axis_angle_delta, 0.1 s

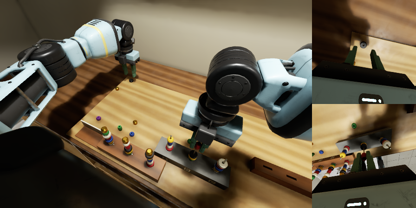R 389 8 937, -7 0 -100, -2 -100 0, 15. L 667 418 863, 1 -1 -100, -1 -100 1, 40. Base. Camera 199 35 1268, 61 30 -74, 45 -90 0

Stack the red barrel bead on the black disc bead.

right position: 0.0 0.0 -0.8; gripper: 0.9
base: 0.0 0.0 0.0
